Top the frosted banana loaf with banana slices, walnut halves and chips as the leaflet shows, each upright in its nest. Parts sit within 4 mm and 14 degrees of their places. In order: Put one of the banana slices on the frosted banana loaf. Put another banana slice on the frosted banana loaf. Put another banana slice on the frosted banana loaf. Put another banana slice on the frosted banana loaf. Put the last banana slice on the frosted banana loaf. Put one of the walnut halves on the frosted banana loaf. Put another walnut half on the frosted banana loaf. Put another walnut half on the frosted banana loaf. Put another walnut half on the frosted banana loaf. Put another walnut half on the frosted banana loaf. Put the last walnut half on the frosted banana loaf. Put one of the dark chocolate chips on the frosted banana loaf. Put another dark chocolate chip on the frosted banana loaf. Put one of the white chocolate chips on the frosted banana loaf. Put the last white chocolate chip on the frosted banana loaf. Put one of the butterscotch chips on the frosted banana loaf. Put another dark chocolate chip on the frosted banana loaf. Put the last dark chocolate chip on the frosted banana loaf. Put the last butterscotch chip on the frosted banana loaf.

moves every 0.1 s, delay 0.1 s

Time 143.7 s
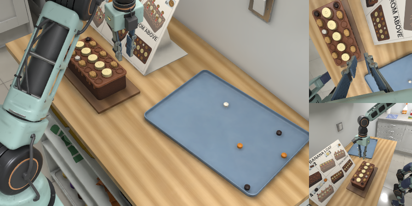C546 R481732526495600508587500550026e463624444

R554504485498513499500
R553509486498513499500
R551513486498512499500
R551514486498512498500
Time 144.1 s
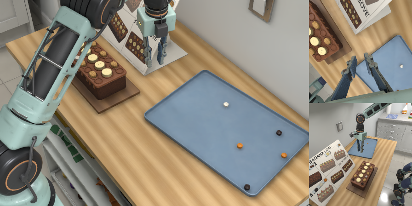C546 R504734520497600506595501533026e471628443

R551514486498512498500
R551514486499512499500
R551515486499512499500
R550516486499511499500
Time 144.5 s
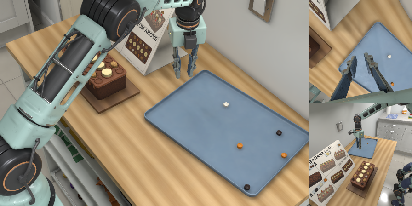C546 R526740513499600503599500515026e480637444

R550516486498510499500
R546515488499509500500
R539514490499508499500
R531515491499506499500
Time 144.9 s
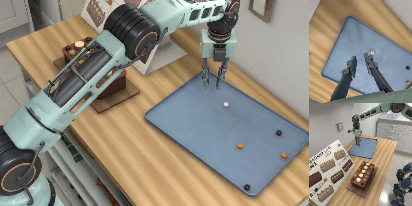C546 R548747507499600501600501499026e490651445

R519514496500504499500
R510512498500503499500
R504508499
hold
